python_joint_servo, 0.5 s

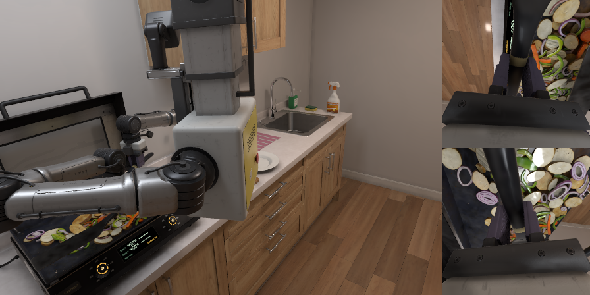R joints 77 47 -72 123 87 -102 -10, 430 -189 1179, 0 0 -100, -99 11 0, 23. L joints 100 33 -102 135 -89 79 -18, 335 92 1161, 0 0 -100, 87 -49 0, 23. Torso joints 565. Base. Camera -207 754 1674, 25 -89 -39, -97 -23 -8
right.servo_j([1.341, 0.819, -1.262, 2.141, 1.515, -1.777, -0.173])
right.gripper.move(0.023)
left.servo_j([1.737, 0.574, -1.779, 2.362, -1.556, 1.387, -0.313])
left.gripper.move(0.023)
torso.move(0.565)
base.move(0.000, 0.000, 0.000)

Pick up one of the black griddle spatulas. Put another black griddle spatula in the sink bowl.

right.servo_j([1.340, 0.820, -1.261, 2.142, 1.516, -1.776, -0.173])
right.gripper.move(0.000)
left.servo_j([1.738, 0.572, -1.779, 2.363, -1.557, 1.388, -0.310])
left.gripper.move(0.000)
base.move(-0.044, -0.087, -0.072)
